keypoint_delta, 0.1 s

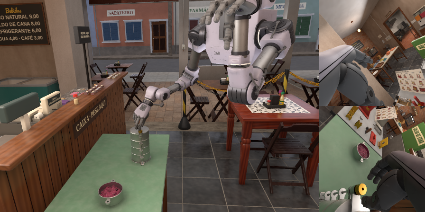R -131 553 1285, -29 95 12, -38 0 -93, 36, tips 15 21 125, 23 72 125, 5 73 125, -11 41 66, -27 37 59. L 151 13 627, -41 82 -40, 62 57 54, 96, tips 15 12 123, 26 -105 124, 5 -106 125, -16 -106 122, -40 -102 103. Base. Camera 1601, -1 31 95, 100 3 0

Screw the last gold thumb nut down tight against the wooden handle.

R500507500501500495504500504t500504500i500497500m500496500r500500500l500500500 L500500500 B500500500
